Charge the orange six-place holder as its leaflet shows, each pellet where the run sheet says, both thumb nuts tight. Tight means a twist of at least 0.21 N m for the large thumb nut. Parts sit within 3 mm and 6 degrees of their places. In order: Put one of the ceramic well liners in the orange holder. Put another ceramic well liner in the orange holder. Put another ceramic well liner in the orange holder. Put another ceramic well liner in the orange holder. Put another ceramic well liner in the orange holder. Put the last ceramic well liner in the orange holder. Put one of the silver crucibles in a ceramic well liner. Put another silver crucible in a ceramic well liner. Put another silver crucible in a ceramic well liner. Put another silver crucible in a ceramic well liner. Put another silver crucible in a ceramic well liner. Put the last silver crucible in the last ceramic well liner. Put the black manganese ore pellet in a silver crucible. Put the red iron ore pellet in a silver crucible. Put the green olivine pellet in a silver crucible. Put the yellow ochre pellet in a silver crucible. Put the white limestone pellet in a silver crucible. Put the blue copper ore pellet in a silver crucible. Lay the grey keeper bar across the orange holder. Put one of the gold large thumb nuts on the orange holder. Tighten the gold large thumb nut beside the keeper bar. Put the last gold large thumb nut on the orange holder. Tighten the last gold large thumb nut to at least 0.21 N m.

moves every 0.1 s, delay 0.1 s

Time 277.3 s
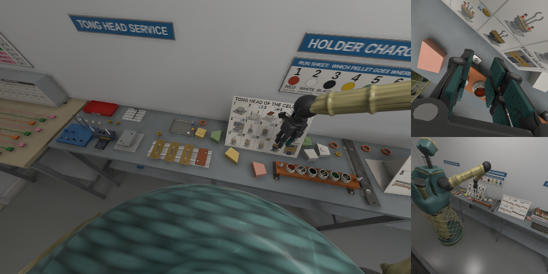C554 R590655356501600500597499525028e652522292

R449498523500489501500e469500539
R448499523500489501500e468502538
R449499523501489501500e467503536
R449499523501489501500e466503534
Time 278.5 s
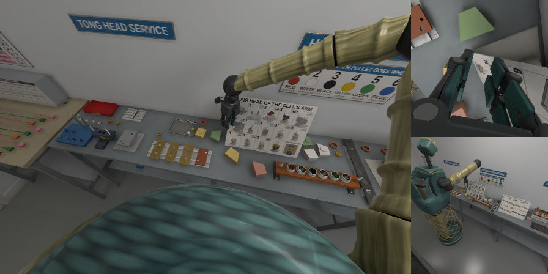C554 R527653384500600499575500566028e609528332

R449499522500490500500e459513521
R450500522500489500500e460515519
R451503521501489500500e461516517
R455507520501490501500e463519516
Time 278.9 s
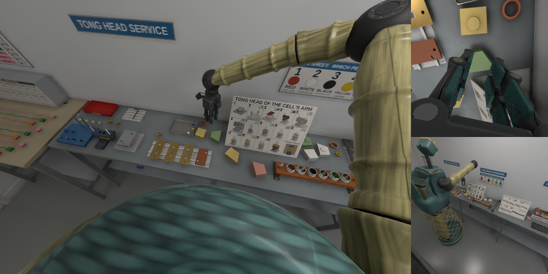C554 R503653395500600499562500579028e588536342

R459510518501491501500e465520514
R464514516501492501500e468521512
R468518513501493500500e471522510
R474523511501493500500
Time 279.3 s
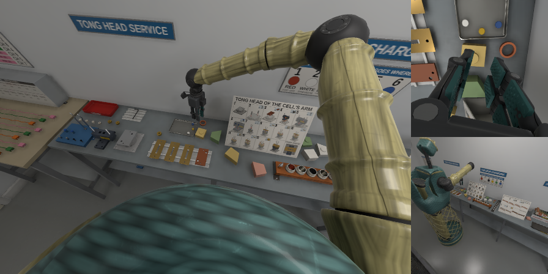C554 R487657402500600499552501585028e576543347

R479527509501493500500
R485531508501493500500
R490533505501493500500e487527505
R494530503501494501500
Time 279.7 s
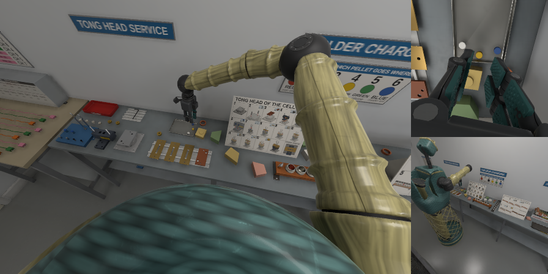C554 R477670407500600500541500591028e564557351

R498525501500496501500
R500514500
hold
R501500500501500500500
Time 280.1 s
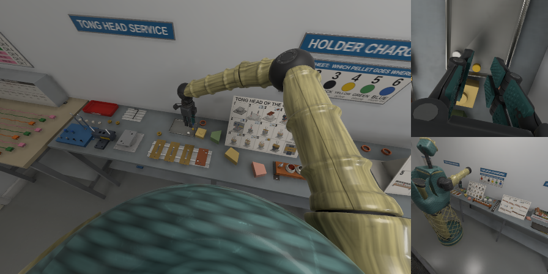C554 R476679407500600499537501593028e562562351

hold
R500501500
R499508499
R499516497
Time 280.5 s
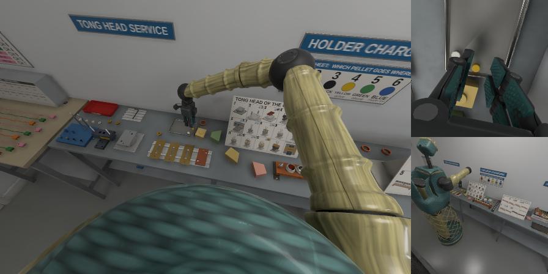C554 R476679407500600500537500593028e563561351

R499520497e497513501
R500519499e498514501
R500515499e497511501
R500512499e499508500
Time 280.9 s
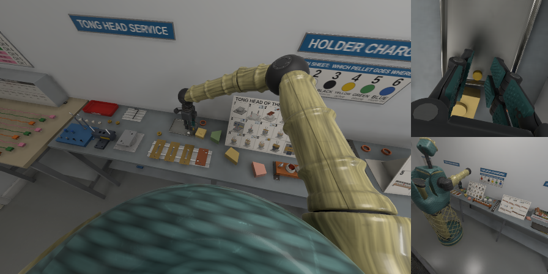C554 R476688407500600500537500593028e561568352

hold
hold
hold
R500501500500500500484
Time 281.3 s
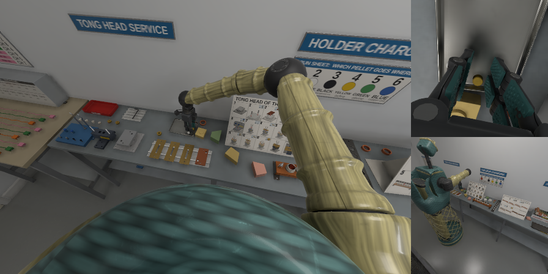C554 R476689406500600500537500593028e561568352

hold
hold
hold
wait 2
R501488500
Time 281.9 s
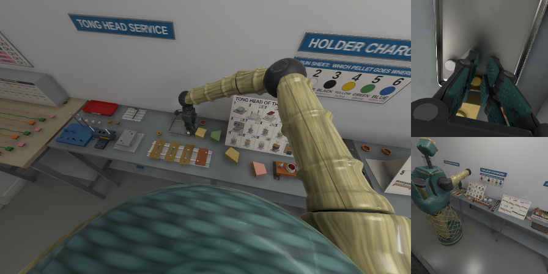C554 R476689406500600500537500593015e561568352

R503476499
R507468497e512477498
R512468493e518477497
R518470492e523474495
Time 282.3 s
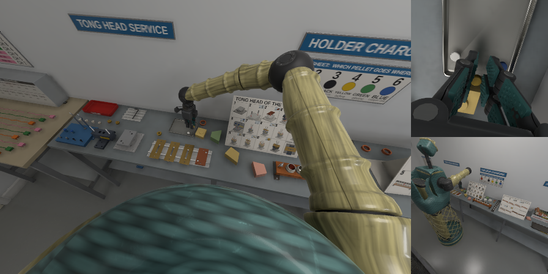C554 R477681406500600501537500593015e564562351

R524474490e526476494
R529479486e529478493
R534481483e534479491
R540485481499500499500e537480489
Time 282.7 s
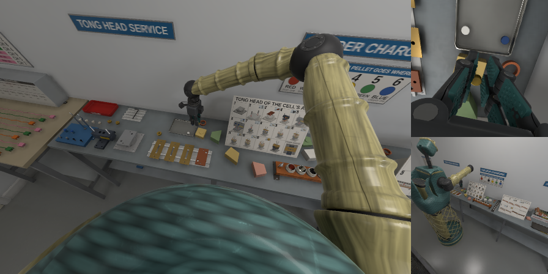C554 R489669400499600501537499593015e579548348

R545489479e540482487
R548493477e543482484
R550496476e544485482
R550497476e543487481
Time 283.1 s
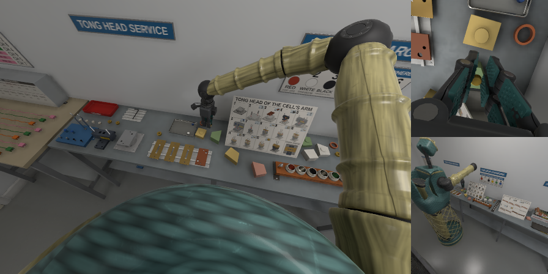C554 R508665391500600501537499593015e597540341

R550497476e543488479
R551498476e543489477
R551499475e543490475
R551498476e541490474
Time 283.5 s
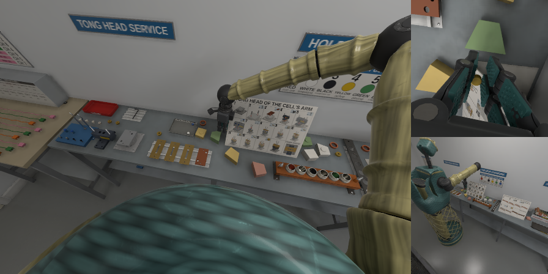C554 R530663380500600501537499593015e616535331

R550498476e540492472
R549498476e540493470
R550498475e540493467
R550498476e538495466
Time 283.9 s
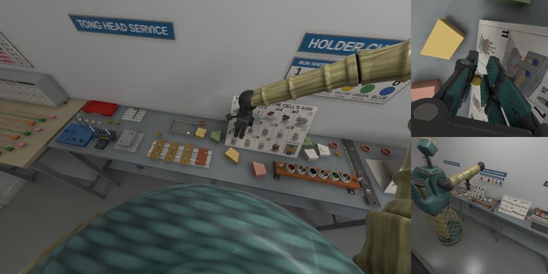C554 R549663371500600501537499593015e630533321

R550498476e537496464
R549498476e536496462
R549498476e537500459
R550498475e535500457
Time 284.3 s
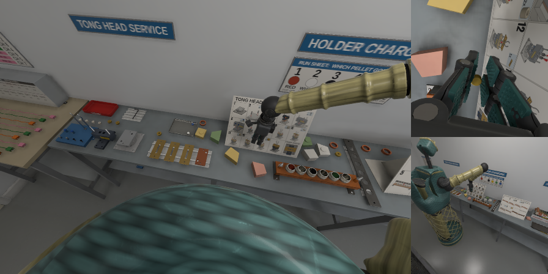C554 R573662359500600501537499593015e651531300

R550498475e533500455
R550498476e531501453
R549498476e530504451
R550497476499500500500e528506449
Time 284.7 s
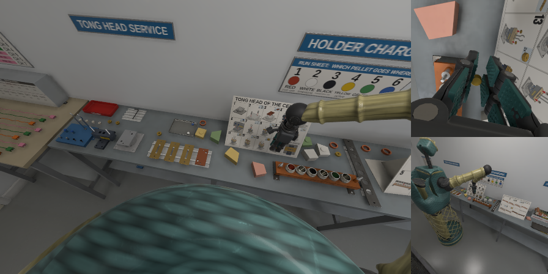C554 R595661349500600501537499593015e665532279

R550497475e526508447
R550498475e523510447
R550500475e522515445
R550502476e519516446
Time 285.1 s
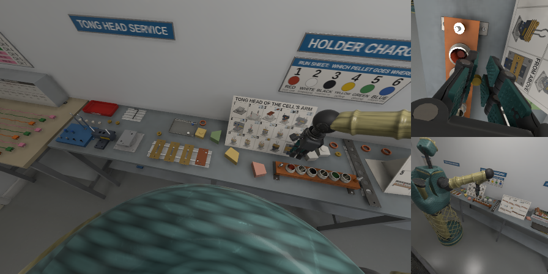C554 R616661338499600501536500593015e676537254

R548505477499500499500e516519450
R543508479e513520455
R537512482e509520465
R529516487e506516477
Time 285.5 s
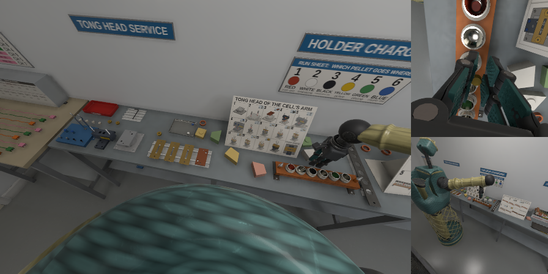C554 R636664329499600501536500593015e682546234

R521519491e503512490
R512520494e501507500
R505517497e500504505
R501509499e500502504
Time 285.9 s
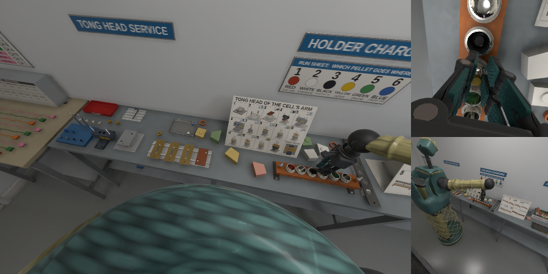C554 R644672325500600500536500593015e683550232

Re500501501
hold
hold
hold
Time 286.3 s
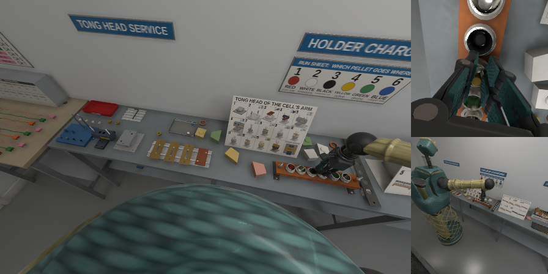C554 R644673325500600500537500593015e683550233

hold
R499499501
hold
hold
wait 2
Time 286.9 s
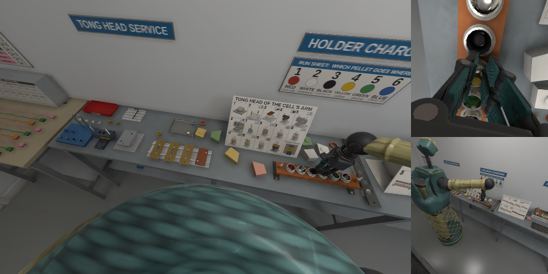C554 R644673325500600500537500593015e683550233

R498500499500500500513
hold
hold
hold
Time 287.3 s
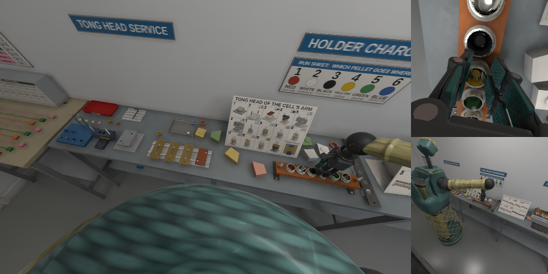C554 R643674325500600500537500593028e683550233

R500499500
hold
hold
hold
R497491501
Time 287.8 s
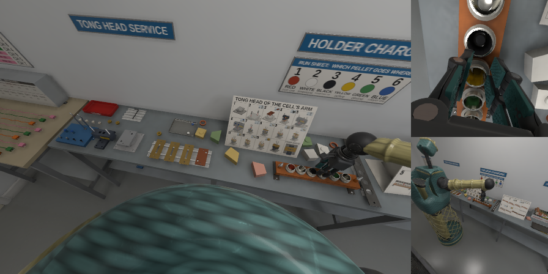C554 R644673325500600500537500593028e683550233

R493482503
R485480506500502500500
R477482510500504500500e496488515
R466487516500506499500e493484531
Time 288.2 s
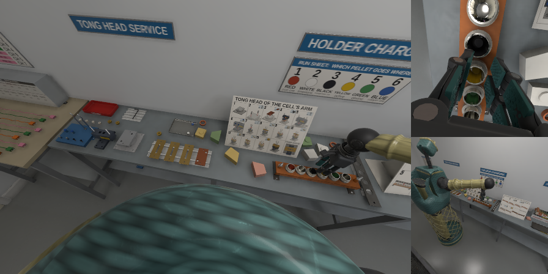C554 R639667327500600501538500592028e682546235

R458492520500509499500e489480545
R452496522500511500500e485480553
R450499522500511500500e482483555
R449500522500511500500e480487555
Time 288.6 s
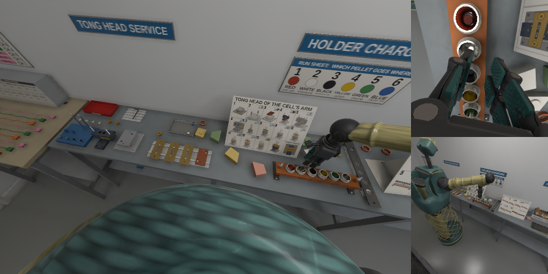C554 R621664335500600500551500586028e676538257

R449500523501512501500e478489553
R450500523501512501500e475491552
R450500523501512500500e474492550
R449500523501512500500e472496549
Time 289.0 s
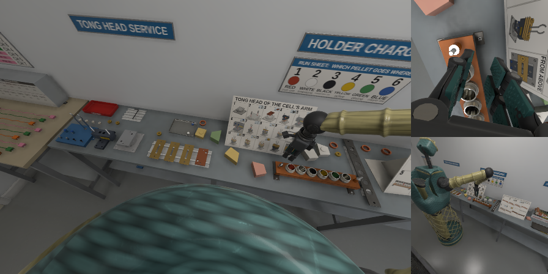C554 R602664343500600500563500578028e668534275

R449500523501511500500e470497548
R450501523501511501500e469498545
R450501523501512501500e467498543
R450500522500512500500e466500541
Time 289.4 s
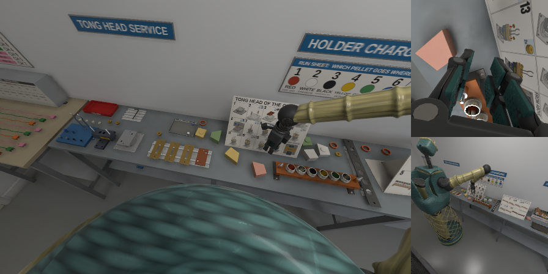C554 R578664354500600500577500564028e651532301

R449500522500512500500e464501540
R450500523501511501500e463502537
R451501522501511501500e463502534
R450500522501512500500e461503533
